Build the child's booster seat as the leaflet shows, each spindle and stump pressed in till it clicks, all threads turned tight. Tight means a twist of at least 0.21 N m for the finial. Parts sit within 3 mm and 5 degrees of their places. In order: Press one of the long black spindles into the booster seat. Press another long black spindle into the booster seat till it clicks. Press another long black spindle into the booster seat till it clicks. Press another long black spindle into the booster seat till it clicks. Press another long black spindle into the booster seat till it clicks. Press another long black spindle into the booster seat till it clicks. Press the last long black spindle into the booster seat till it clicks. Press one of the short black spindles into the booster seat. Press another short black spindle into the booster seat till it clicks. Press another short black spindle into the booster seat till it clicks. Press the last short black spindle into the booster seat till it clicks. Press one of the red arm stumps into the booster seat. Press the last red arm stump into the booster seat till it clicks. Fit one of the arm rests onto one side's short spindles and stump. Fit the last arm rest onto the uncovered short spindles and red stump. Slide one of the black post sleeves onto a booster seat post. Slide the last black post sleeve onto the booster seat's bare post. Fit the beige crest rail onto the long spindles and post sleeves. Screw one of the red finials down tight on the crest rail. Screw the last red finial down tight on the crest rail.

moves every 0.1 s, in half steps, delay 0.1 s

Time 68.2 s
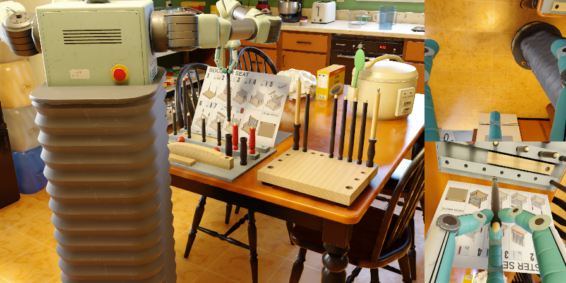C521 R510602697500600501444499583007t500489645i511506645m490506645e536553634 L355564691500600500600500497142t500582647i571459647m429459647e307517641

R637496411499506498500
R638496410499506498500
R638496410500508500500
R638496410500508500500
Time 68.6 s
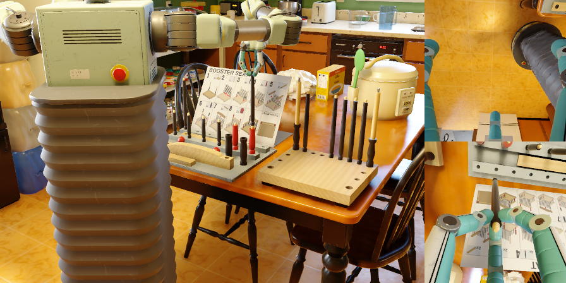C521 R536602681500600500448500585007t500489645i511506645m490506645e552552612 L355564691500600500600500497142t500582647i571459647m429459647e307517641

R637496411500508500500
R637496411499508498500
R634496411499508498500
R634496408499508498500
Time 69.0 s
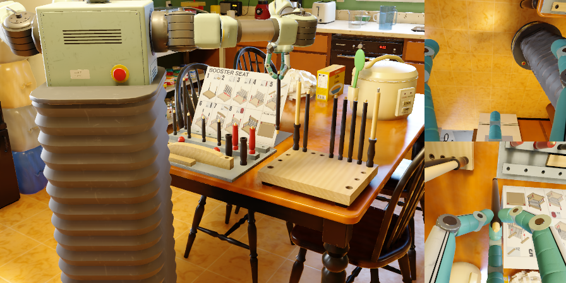C521 R556602668500600500451500587007t500489645i511506645m490506645e557550599 L356564691500600500600500497142t500582647i571459647m429459647e307517641

R633496406500508500500
R630496403500508500500
R615494401500508500500
R594496397t500521486m527484478
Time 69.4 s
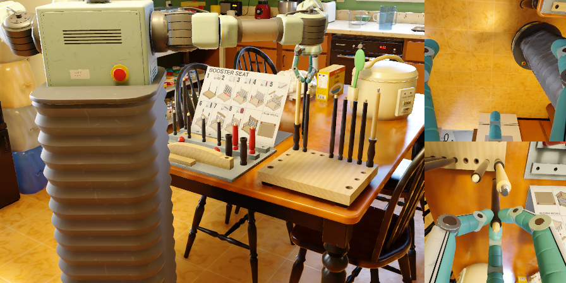C521 R578602653500600500455500589007t500489645i511506645m490506645e560548586 L356564691500600500600500497142t500582647i571459647m429459647e307517641

R560502394500506497500
R531510398
R510524419500504497500
R502532446500504500500
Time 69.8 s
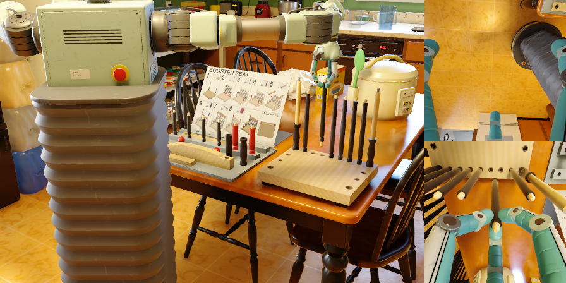C521 R589604635501600500458500591007t500489645i511506645m490506645e562544569 L356564691500600500600500497142t500582647i571459647m429459647e307517641

R497528474
R497516490t500522486i471483476m528484477
hold
hold
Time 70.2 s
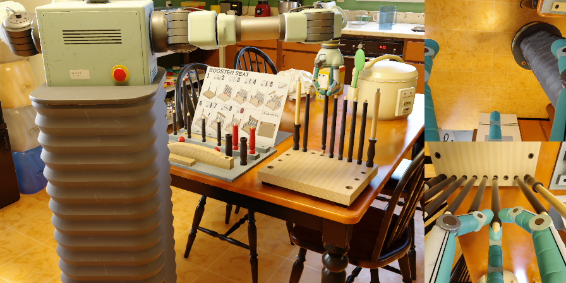C521 R589608632500600500459500591007t500489645i511507645m490506645e562544567 L355564691500600500600500497142t500582647i571459647m429459647e307517641

hold
hold
hold
hold
